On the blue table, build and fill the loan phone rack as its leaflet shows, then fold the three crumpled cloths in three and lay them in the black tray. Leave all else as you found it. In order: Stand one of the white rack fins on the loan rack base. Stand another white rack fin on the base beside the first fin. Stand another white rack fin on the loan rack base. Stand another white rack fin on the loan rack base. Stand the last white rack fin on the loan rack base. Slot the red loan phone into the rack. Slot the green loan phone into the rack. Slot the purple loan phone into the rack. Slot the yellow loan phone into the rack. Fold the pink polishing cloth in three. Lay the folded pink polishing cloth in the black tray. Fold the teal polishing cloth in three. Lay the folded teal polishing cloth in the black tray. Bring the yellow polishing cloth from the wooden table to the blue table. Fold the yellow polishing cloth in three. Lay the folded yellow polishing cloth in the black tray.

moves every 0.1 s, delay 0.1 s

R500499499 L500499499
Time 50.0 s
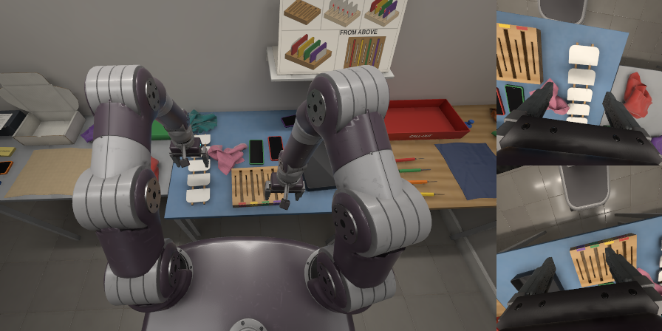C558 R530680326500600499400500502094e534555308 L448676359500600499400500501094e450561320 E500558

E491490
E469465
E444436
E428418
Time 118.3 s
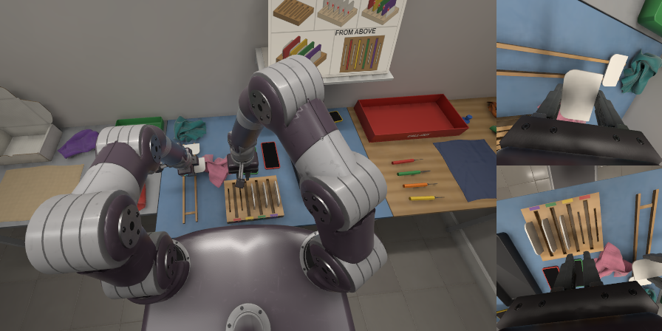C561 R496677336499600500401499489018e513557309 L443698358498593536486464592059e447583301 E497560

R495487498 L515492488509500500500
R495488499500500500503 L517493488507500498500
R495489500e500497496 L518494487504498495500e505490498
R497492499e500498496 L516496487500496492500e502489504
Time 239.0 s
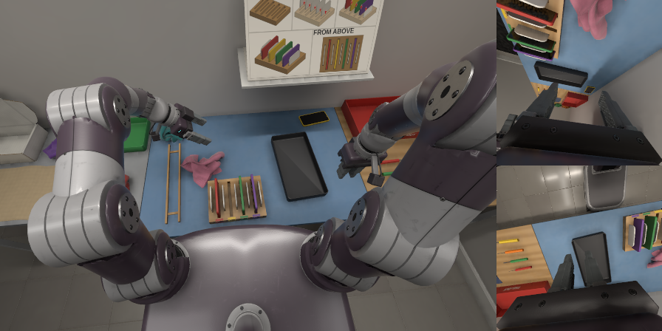C561 R571645321499600501401499490023e553534280 L464654369562577517474500596078e439565307 E497560

R501503498 L500502499
R500507499e501508501 L500507499e500508500
R500513499e500515500 L500513499e500515499
R500518499e500519500 L500519499e500519500
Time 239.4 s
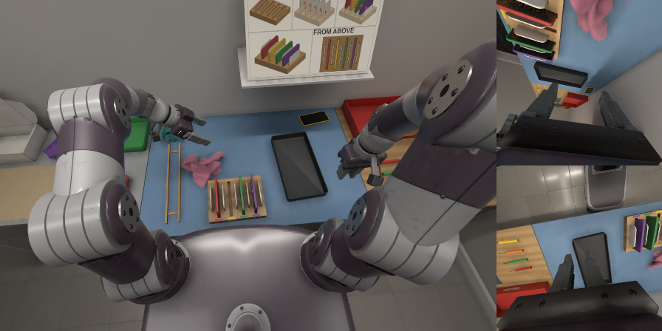C561 R571646321499600501401500490023e553534281 L464655369562577517474500596078e439565307 E497560

R500523499e502520504 L500522499e499521502
R499522499e501519503 L500521499e500520501
R500518499e500518501 L500518499e500519500
R500516499e500517499 L500516499e500517500
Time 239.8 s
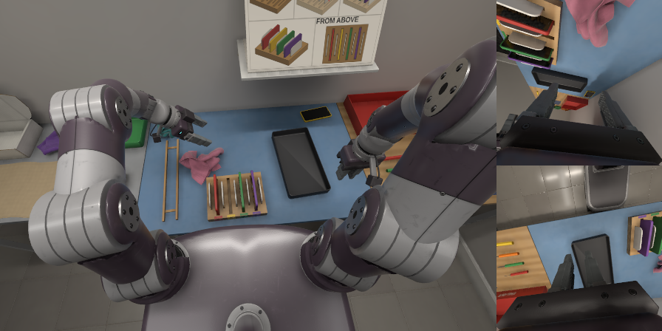C561 R571647321499600500401500490023e553535282 L464656369562577517474500596078e439566307 E497560

R500516498e500518499 L499516499e500517500
R500518499e500518500 L499518499e500519500
R500518499e500519501 L500518499e500519500
R500517499e500518500 L500517499e500518500
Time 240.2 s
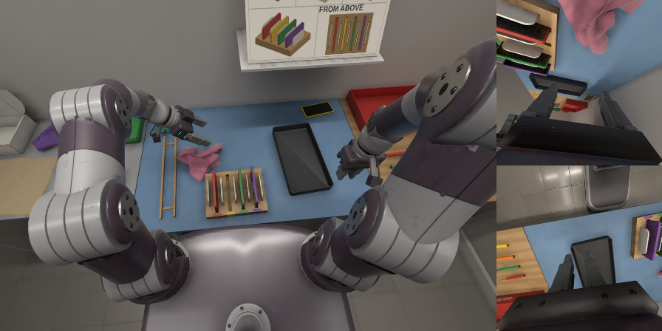C561 R571647321500600501401500490023e553535282 L464656369562577517474500596078e439566308 E497560

R500516499e500518499 L500516499e500517500
R500516499e500518499 L500516499e500517500
R500518499e500518501 L500517499e500519500
R500518499e500518501 L500517499e500519500
